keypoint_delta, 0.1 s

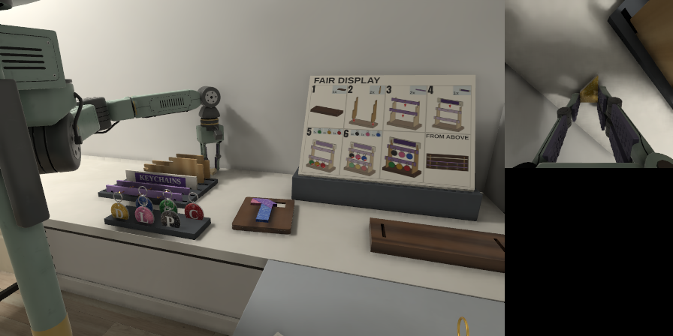R -150 324 1054, 0 100 0, -87 0 -49, 28. Base. Camera 1148, 0 30 95, 100 1 0

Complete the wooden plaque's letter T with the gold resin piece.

R500498500495501496505501502 B500500500
